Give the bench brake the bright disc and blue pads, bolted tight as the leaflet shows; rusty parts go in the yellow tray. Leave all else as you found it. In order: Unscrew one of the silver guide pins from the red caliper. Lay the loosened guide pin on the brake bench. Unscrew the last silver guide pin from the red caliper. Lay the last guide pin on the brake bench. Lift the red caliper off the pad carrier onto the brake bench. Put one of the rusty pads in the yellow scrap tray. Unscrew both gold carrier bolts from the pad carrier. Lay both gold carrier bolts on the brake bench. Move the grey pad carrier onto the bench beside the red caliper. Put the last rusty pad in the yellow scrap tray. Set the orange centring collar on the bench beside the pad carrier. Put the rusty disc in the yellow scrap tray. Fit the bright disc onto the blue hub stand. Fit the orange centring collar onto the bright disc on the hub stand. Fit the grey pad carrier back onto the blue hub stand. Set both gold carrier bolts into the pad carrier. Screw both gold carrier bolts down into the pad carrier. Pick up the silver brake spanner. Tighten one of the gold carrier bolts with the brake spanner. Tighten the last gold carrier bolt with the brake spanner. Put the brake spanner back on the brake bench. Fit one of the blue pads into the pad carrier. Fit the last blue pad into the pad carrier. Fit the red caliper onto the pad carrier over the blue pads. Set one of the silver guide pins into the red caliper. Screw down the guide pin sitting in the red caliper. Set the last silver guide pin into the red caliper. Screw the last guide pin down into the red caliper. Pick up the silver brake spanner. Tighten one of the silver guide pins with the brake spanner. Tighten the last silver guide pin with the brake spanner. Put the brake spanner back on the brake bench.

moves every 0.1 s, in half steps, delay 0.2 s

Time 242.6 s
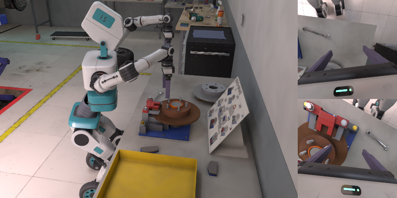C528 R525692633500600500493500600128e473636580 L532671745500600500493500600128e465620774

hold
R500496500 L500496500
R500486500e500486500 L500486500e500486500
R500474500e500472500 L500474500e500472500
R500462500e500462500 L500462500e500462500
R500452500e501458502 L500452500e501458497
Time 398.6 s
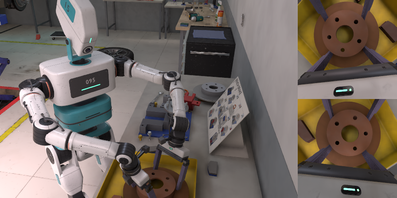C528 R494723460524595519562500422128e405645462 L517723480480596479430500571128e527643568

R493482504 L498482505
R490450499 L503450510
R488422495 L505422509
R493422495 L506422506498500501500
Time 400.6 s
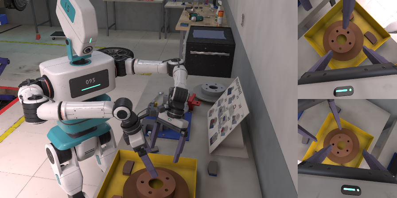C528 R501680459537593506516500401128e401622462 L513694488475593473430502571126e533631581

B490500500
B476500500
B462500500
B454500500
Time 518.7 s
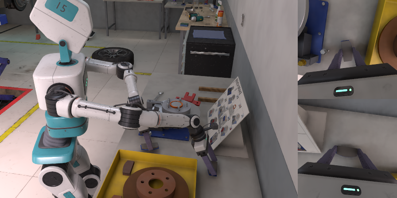C528 R576726504546588489476500403085e480642482 L500721539526597504513500401041e466646609

R500500500500500500490
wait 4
R498482501 L483482511502516504500
R492458507504500498500 L463462525503534505500
R472428531520502496500e479448445 L442440543502552508500
R445408557537502493500e462438414 L428428555504566511500
R429398571548502492500e449448402 L427434572504572511500
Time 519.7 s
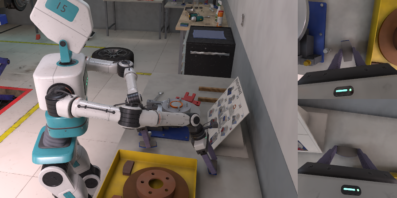C528 R575722505546588490476501403085e479639480 L496717541524597501501501400041e466644614

R425398575552502495500 L437452585503574510500
R424398578554502498500 L451472602502574508500
R423398581553502501500 L463486616501574506500
R424396578553500501500 L467494623498574505500
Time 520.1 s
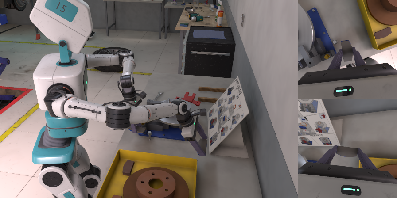C528 R561701518551584517475533409085e470629461 L482704556516598492451501413041e466637636

R423394576551500502500 L471498623495576503500
R421392577553498505500e457496459 L484504621494576501500
R421392577554496507500e465498469 L501510618493574499500
R422392574552496508500e470506473 L525516609492572498500
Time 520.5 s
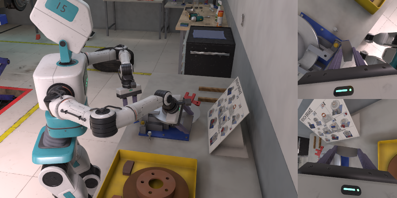C528 R545679535551572547474565429085e459628448 L474702582507598484412499453041e453639666

R419396574552494508500e475508479 L543520595492566498500
R412410573551492511500e475510479 L540518569494548497500
R404426571551490513500e477508483 L527510542495532496500
R393448567549488514500 L512504518
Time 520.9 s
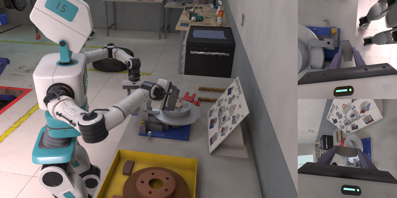C528 R529659549547554570472584453085e452628442 L477705603499597477400498499041e437642683

R390470562546488514500 L506500506
R413486545535490510500
R443492529522492506500
R473496517509496504500 L500498500500502500500
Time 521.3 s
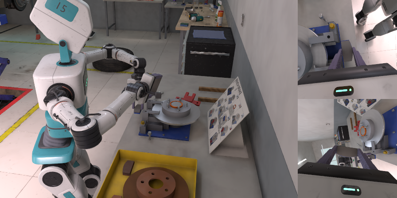C528 R508646564537529588465592484085e447631438 L482707611495596474402500519041e435644685

R490500508
L500498500500500500500
R500500500502500499500
R500498500
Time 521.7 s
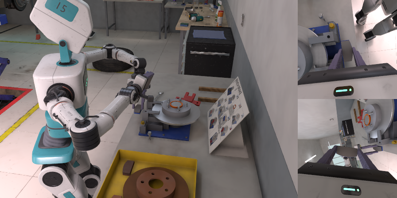C528 R497644569532518593461592495085e447632437 L482707611495597474402500519041e436644684

hold
L502498499500498500500
L511502499500492500500
L520506498500486500500
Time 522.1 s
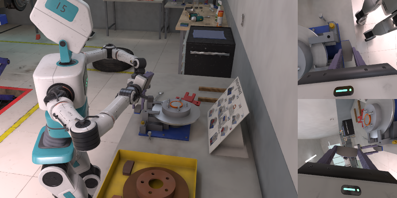C528 R497644570532518593462592496085e447632437 L482707611495597474402500519041e436644684

L521506497500488500500
L519502497
L511500496
L503498494
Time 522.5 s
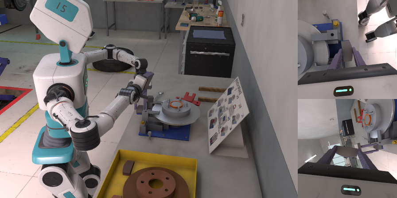C528 R497644570532518593462592496085e447632437 L486709611497597474401500512041e437644683

L502498495500506500500
L505498497500512500500
L512498498500512500500
L517498498499508498500
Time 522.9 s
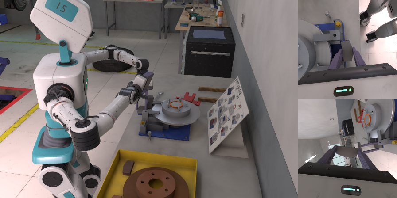C528 R497644570532518593462592496085e447632437 L487709610497597474401500513041e439644682

L525498496498504496500
L531500494499500494500
L529500495498500488500
L520500496498500483500
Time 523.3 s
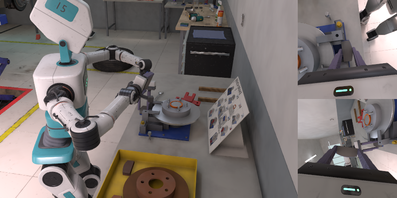C528 R497644570532518593462592496085e447632437 L491709609496596474402501519041e441645680

L510498497498500488500
hold
hold
L503498501500500500510
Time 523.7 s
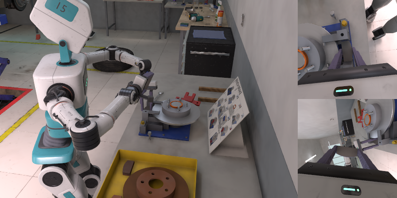C528 R497644570532518593462592496085e447632437 L496709608505596473402510519041e440645680

L503498501499500498505
hold
hold
hold
L506498499
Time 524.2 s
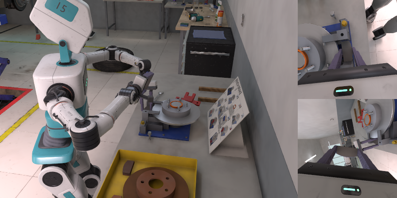C528 R497644570532518593462592496085e447632437 L496709608505596473403511520041e440645681

hold
L506498499509498495500
L505496502518496490500
L504494503521496489500
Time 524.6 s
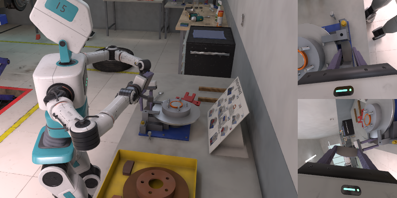C528 R497644570532518593462592495085e447632437 L495709608505596473402510520045e440645681

L502492504521496489500
L501492502521496489500
L501492502520498487500
L501494502509498479500
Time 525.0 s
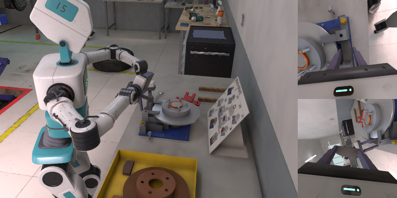C528 R497644569532518593462592496085e447632437 L495709609511599487403513519046e443643678

L501494502498498467500
L501494502493500463500
L503494501492500464500
L505498497492500465500
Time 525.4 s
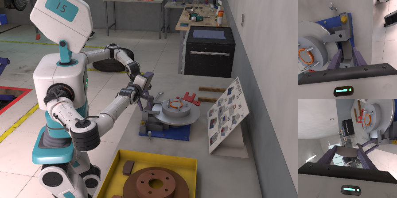C528 R497644570532518593462592496085e447632437 L496707609531595494407532518046e442641679

L511496496493500470500
L530496493495500482500e496502502
L548498492
L552500490
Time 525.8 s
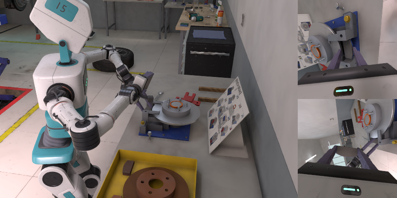C528 R497644570532518593462592496085e447632437 L497706609551585490416552516046e434645685

L544500489
L533500493
L522500495
hold
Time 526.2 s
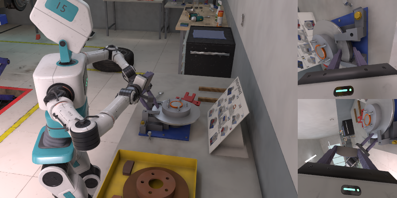C528 R497644570532518593462592496085e447632437 L508706606553584489417554516046e439644682

L504500500
hold
hold
L480498504
L456490508
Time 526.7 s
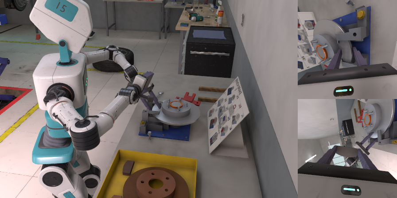C528 R497644570532518593462592496085e447632437 L509706606553584489417554516046e440645681

L453458510499500498500
L463424504493500499500
L477418487470496503500
L486424471447492506504
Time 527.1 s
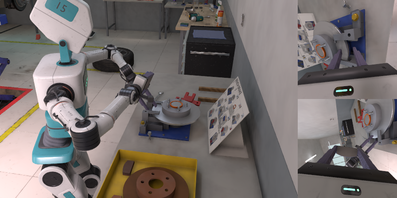C528 R497644570532518593462592496085e447632437 L503704607553584489418554516046e436643684

L491428462432490510500
L492428456425492513506e438506532
L492428456424494519500e444506526
L492426456424496523503
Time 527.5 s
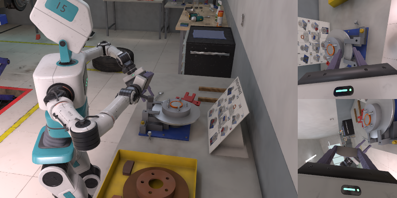C528 R497644570532518593462592496085e447632437 L499685602552577463416553492046e425641691

L490424457424500528500
L490424460426504531500
L491422462429508537500
L489422463432514539504
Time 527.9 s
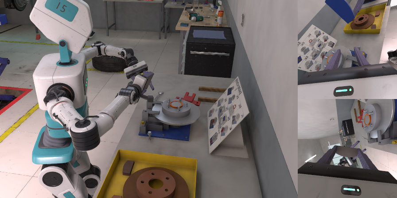C528 R497644570532518593462592496085e447632437 L497669593542553427409525466055e416644695

L487424464435518540500
L485428469441520539500
L488444477457518530500
L492464486474512519500
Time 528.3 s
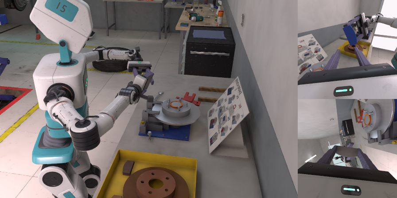C528 R497644569532518593462592496085e447632437 L495654586527524407406487470059e419652693

L495482491487506509500
hold
hold
hold
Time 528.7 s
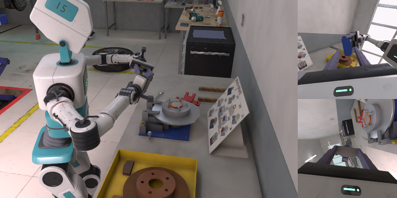C528 R497644569532518593462592496085e447632437 L493643582513500401408462488059e423658690

hold
hold
L500502500
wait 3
L500500488
L502500478
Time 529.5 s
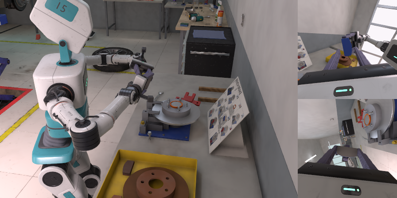C528 R497644570532518593462592496085e447632437 L493644582513500401408462488059e423658689

L504500466
L505500459500502500500
L506498460
L504500470
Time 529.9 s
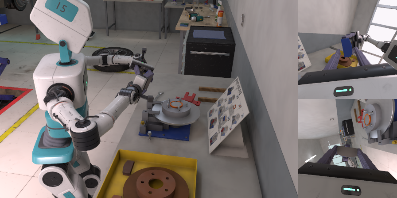C528 R497644570532518593462592496085e447632437 L494644577513500401408462488059e426659688

L502500483
hold
hold
L498500501501500502460
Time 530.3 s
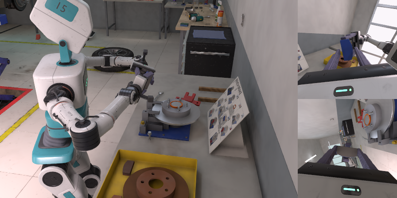C528 R497644569532518593462592496085e447632437 L495644571512500401408462489059e430659685

L500500500501500502460
L500500500500500500460
L500500500500500500460
L500500500500500500490
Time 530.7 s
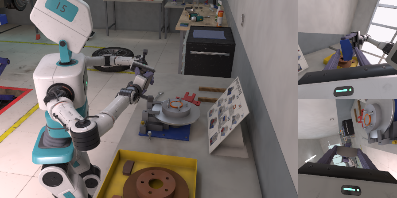C528 R497644570532518593462592496085e447632437 L495644571512500401409461489053e430659685

L500500500500500500490
L500500500499500498490
hold
hold
